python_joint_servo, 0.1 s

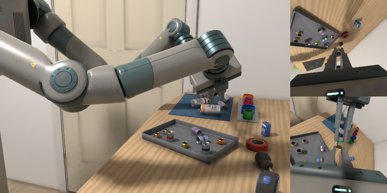R joints 63 8 -32 54 -103 82 -91, 806 10 141, 10 76 -64, 88 24 41, 21. L joints 46 1 -8 89 -140 92 128, 785 42 170, 46 -61 -64, 89 35 30, 22. Torso joints 683. Camera 750 -861 376, -18 95 -27, 98 19 0
right.servo_j([1.101, 0.147, -0.557, 0.939, -1.801, 1.431, -1.581])
right.gripper.move(0.021)
left.servo_j([0.807, 0.023, -0.136, 1.555, -2.440, 1.614, 2.239])
left.gripper.move(0.022)
torso.move(0.683)

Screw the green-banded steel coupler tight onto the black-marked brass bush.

right.servo_j([1.102, 0.147, -0.558, 0.940, -1.802, 1.431, -1.580])
right.gripper.move(0.000)
left.servo_j([0.832, 0.132, -0.279, 1.555, -2.326, 1.523, 1.720])
left.gripper.move(0.019)
